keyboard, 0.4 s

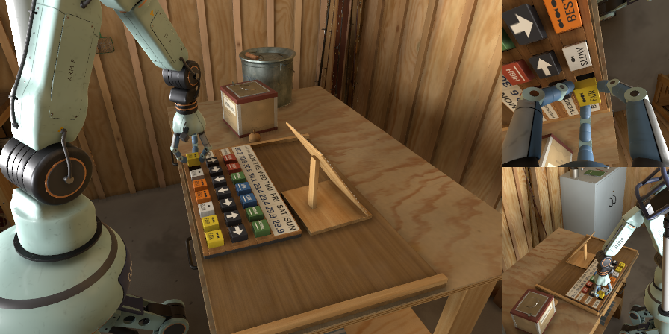R -191 507 885, -2 100 6, -87 -4 48, 40, tips 0 -28 147, 25 14 146, -24 14 147. Base. Camera 586, -2 53 85, 100 4 0

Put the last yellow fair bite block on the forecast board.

> f4 x15
